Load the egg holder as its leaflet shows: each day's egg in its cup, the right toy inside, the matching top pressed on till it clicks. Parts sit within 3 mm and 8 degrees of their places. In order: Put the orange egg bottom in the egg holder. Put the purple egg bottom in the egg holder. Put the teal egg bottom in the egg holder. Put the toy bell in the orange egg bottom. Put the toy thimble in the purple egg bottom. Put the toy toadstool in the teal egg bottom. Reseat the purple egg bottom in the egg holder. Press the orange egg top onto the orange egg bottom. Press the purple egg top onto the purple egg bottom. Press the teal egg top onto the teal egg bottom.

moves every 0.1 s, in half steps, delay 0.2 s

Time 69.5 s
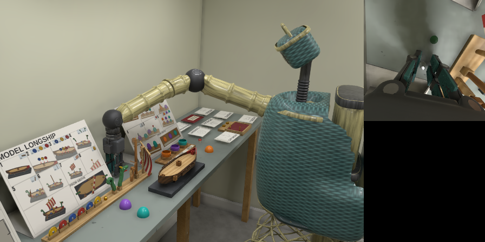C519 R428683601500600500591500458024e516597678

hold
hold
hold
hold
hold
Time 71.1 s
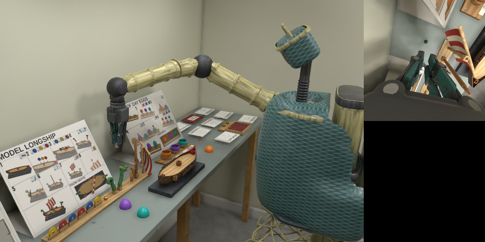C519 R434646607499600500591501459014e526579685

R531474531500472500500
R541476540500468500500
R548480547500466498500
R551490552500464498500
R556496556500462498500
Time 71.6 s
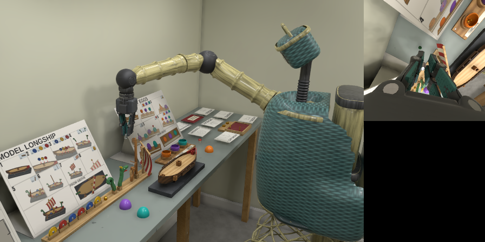C519 R444640616499600500599501484014e533576697

R563502560500464498500
R565506562500464498500
R564510564500464498500
R566510564499464498500
R568510565499464498500
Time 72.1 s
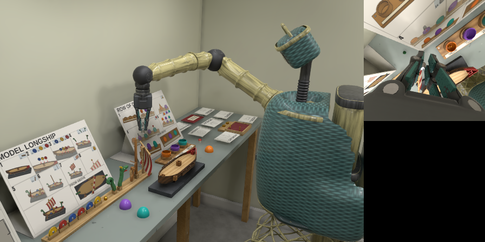C519 R460641633499600501598501519014e546578718

R567510567500464498500
R566510564500464498500
R565512562500464498500
R559516559500464498500
R553522553500464498500
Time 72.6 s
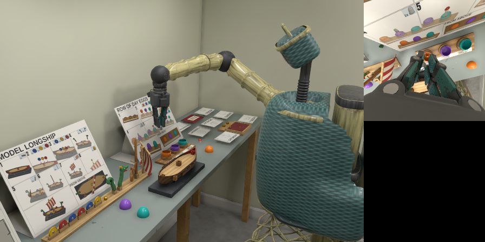C519 R478643651500600500586501551014e563583737

R541526541500468498500
R530528528500476500500
R522532520502486500500
R518540519
R515550514
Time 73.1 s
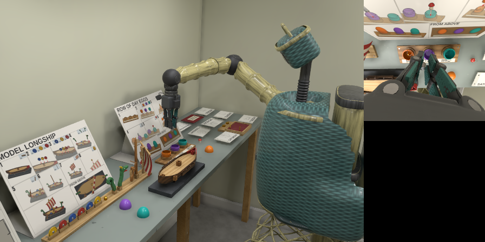C519 R488651661500600500571500571014e573589747

R512554511
R507544506
R503528503
R502516500
R500510498
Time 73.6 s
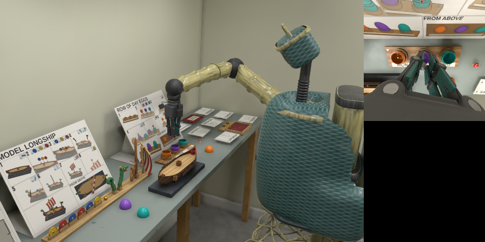C519 R491663664500600500570500571014e575594750

hold
hold
R500500500
hold
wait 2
R500516500
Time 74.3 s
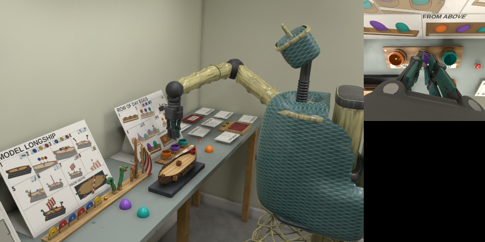C519 R491664664500600500570500571014e575595750

R498534500
R498540500
R500536500
R500524500
R500516500500500500512
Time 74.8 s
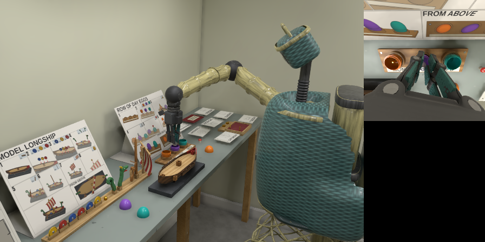C519 R491672664500600500570500571014e573598751

hold
hold
hold
hold
hold
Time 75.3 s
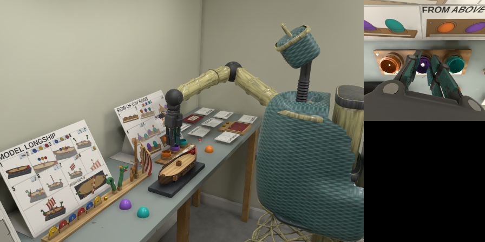C519 R491674664500600500570500571026e573599751

R500482500500500500516
R504464501
R514458510e522490510
R522466520500502500500
R525480525500510500500
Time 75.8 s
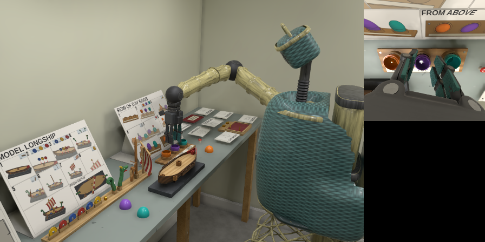C519 R493667666500600500570500571042e576597752

R523490522500518500500
R530496526500526498500
R541500540500534498500
R552502548500536500500
R557506552500536500500
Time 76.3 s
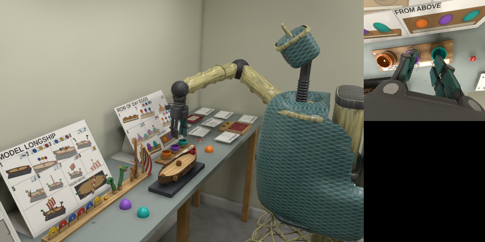C519 R500665674500600500583500556042e587596757

R558508554500536500500
R558508556500536500500e581524529
R556508554500536498500
R553510551500536498500
R545510542500534498500
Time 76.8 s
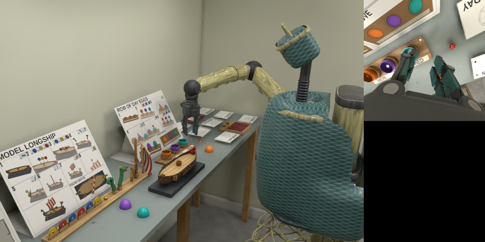C519 R516667689500600500597500525042e609601765

R537510532500530500500
R527508525500522500500
R522510520500512498500
R517512515
R514512512
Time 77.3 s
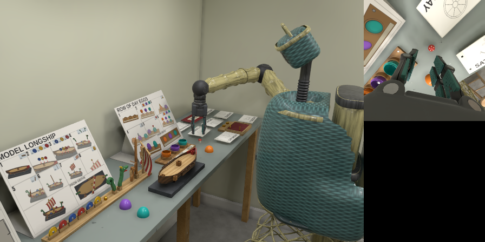C519 R525670698500600500600500501042e623605768

R509510506500500500500
R503508503
R500504500
hold
hold
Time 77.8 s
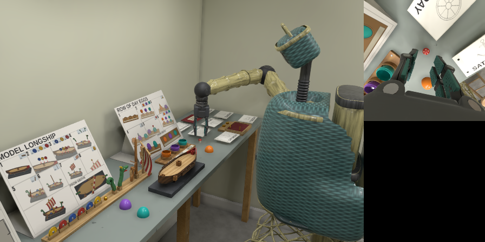C519 R527673700500600500600500501042e626606769

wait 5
R500518500
R502534500500500500488
R502544500
R500542500
R500530498
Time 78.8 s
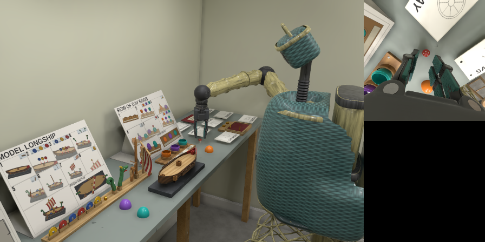C519 R527679700500600500600500501030e625608769

R500518498
hold
hold
R500498500500500500487
hold
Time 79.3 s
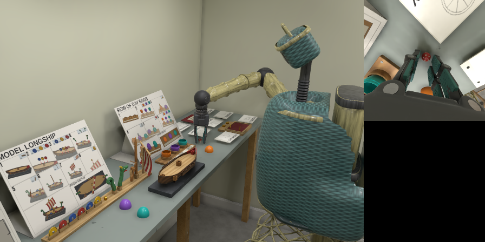C519 R527684700500600500600500501030e624610770

hold
hold
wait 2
R499482498e500500500
R497462495e502494500
R490450489
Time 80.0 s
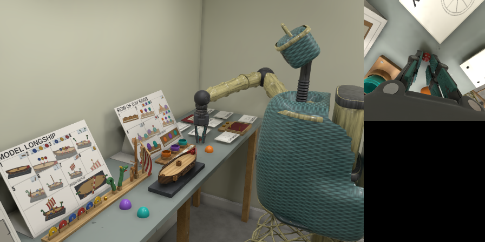C519 R527682700500600500600500501020e625610770

R482450481
R482464481500492500500
R485480486500484500500
R485484486500476500500
R479482478500468500500
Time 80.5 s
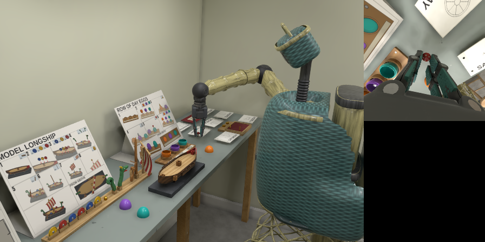C519 R524672696500600500600500506020e620605768

R474480473502464500500
R471480470500464500500
R469480469500464500500
R467482467500464500500
R469484467500464500500e455494489
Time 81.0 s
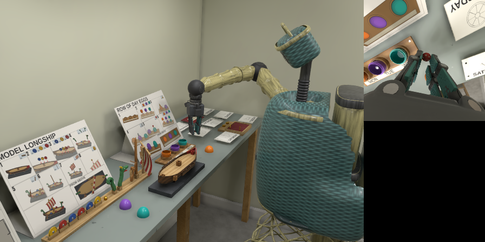C519 R516666688500600500591500541020e610600765

R471486470500464502500
R475490475500466502500
R478492480500470500500
R482494483500476500500
R486496484500484500500
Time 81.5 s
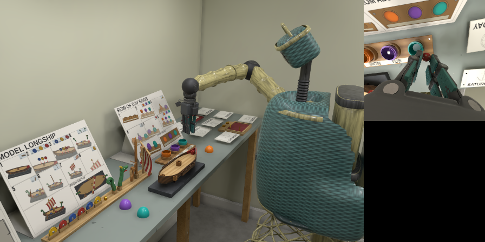C519 R510663682500600500575500566020e599598762

R487500484
R485502486
R488506491
R495506495
R500504498
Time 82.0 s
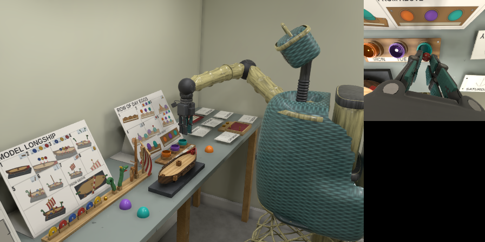C519 R506664678500600500571500571020e594597760

hold
hold
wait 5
R498518500
R498536500500498500500
R500540498
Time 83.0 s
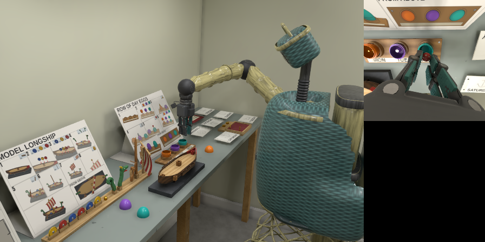C519 R506665678500600500571500571020e594598760

R500534498
R500524498
R500516498500500500510
R500508500
hold
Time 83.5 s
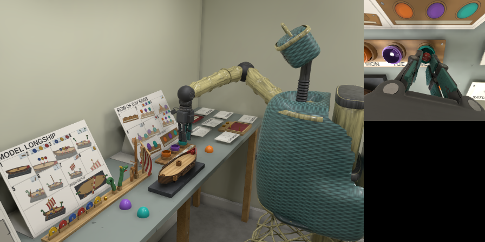C519 R506673678500600500570500571020e592601760

hold
hold
hold
R498486501500500500530
R495474505e502496499
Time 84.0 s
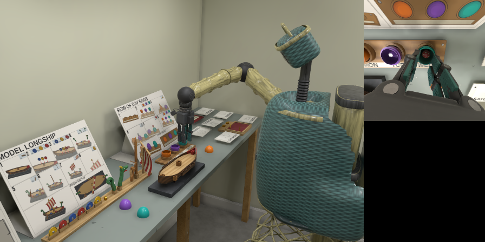C519 R506674678500600500570500571030e592601761

R490474508e502498500
R489484512
R489490510
R495494505
R498496501
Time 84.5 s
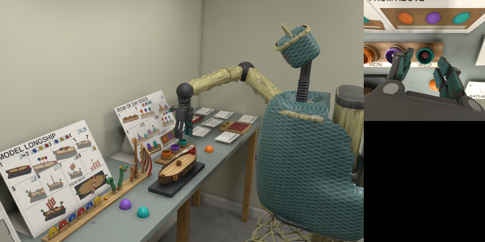C519 R503669680500600500570500571060e593600760

hold
hold
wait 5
R494486490
R487474478
R475478452
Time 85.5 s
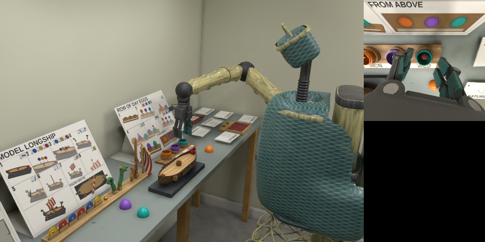C519 R503668680500600500570500571060e592599760

R466492433
R466504433
R471510443
R481512462
R488514476
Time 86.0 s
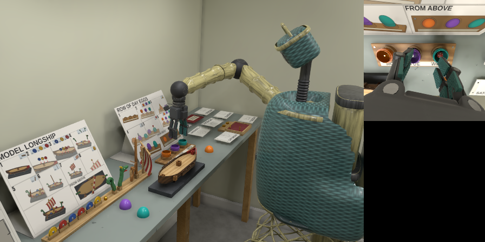C519 R496666666501600500570499571060e578595752

R495510488
R497508495e496510501
Re498510501
hold
hold
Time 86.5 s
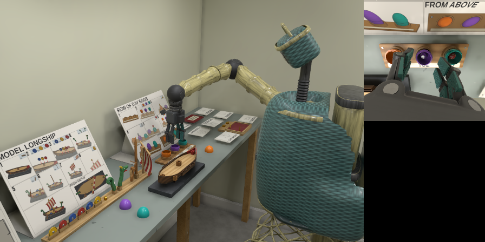C519 R493669662500600500570500571060e574596750

hold
hold
R502516499
R503532497
R503538497
R500534498
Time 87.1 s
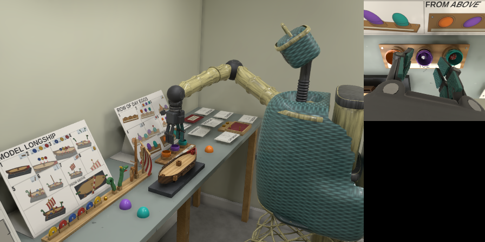C519 R493671662500600500570500571060e573597751

R500526500
R500516500
hold
hold
R500500500500500500480
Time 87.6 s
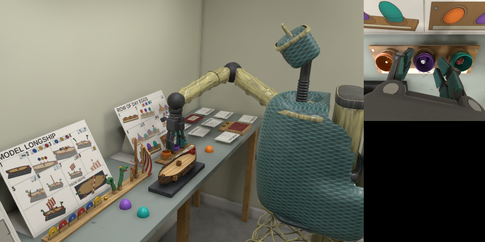C519 R494678662500600500570500571060e572600751

hold
hold
hold
hold
hold
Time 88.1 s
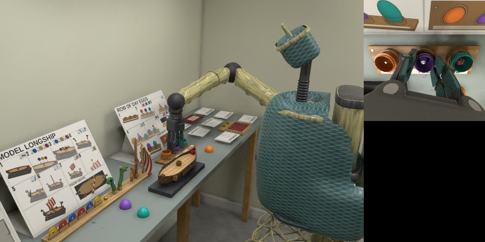C519 R494678662500600500570500571043e573600751

R500480498
R500458498
R510432492
R524418486e519464499
R543418476e523464500
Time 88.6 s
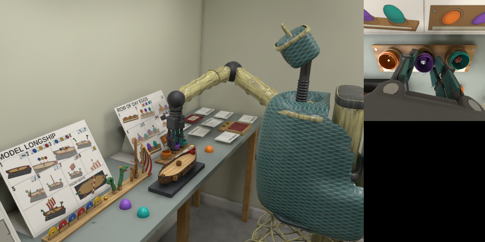C519 R494672661500600500570500571042e574596750

R555430469e525466500
R548450473
R534468482500500502500
R518486492489500510500
R508496500479500519500
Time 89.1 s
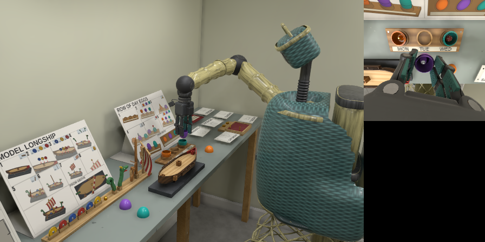C519 R505654655499600500570501571042e580588751

R505500505473500526500
R505502505473500526500
R505502503473500526500
R503502503475500527500
R501502502483500516500
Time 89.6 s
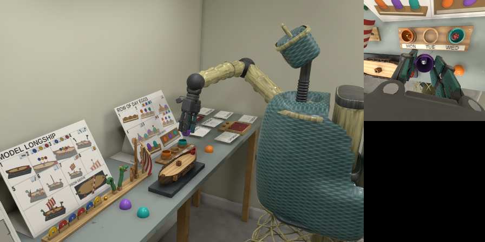C519 R508653656478595478567532568042e598598761

R500502500495500503500
R497500497511500490500
R495498495522500479500
R495496495525500473500
R496498493526500472500e422456457
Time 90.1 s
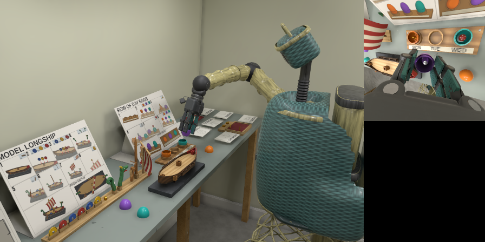C519 R508653656478595478567531568042e597598761

R495498495528500472500
R495500495525500475500
R497500495517500484500
hold
hold
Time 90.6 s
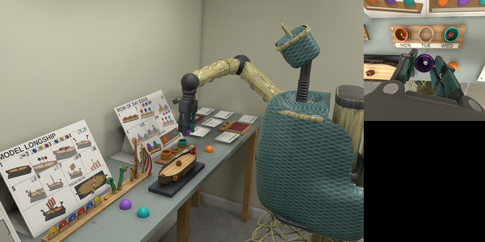C519 R507653655500600499570501571042e581587751

hold
hold
hold
R500500500
hold
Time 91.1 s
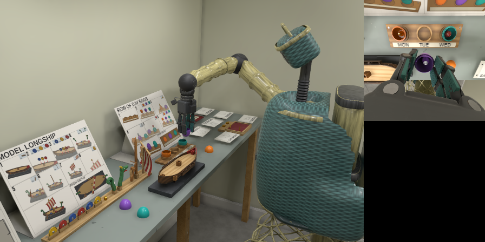C519 R507653655500600500570500571042e580587750

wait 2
R498500500502500499500
R499500498512500493500
R497500495522500485500
R496500493528500480500
R496498493530500481500
R498500493530500481500
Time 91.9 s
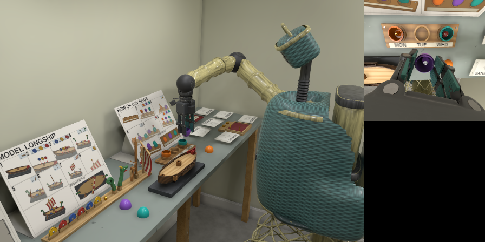C519 R506653654507599511570487571042e572582743

R497500495527500482500
R497500495518500488500
R500500498505500497500
R503498503490500508500e520516526
R503498505477500517500
